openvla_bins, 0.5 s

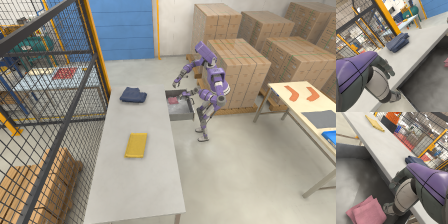R 118 -348 2413, -12 79 60, -77 31 -56, 40, tips 15 19 124, 21 74 125, 4 74 125, -13 75 122. L 182 -156 2080, -25 67 70, 94 35 0, 42, tips 15 -18 124, 21 -76 126, 4 -76 126, -13 -76 122. Base. Camera 2262, 1 -74 -68

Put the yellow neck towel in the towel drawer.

129 123 110 123 145 151 108 128 128 128 128 128 128 128 128 128 128 128 128 128 128 128 128 128 128 112 128 128 128 128 128 128 128 128 128 128 128 128 128 128 128
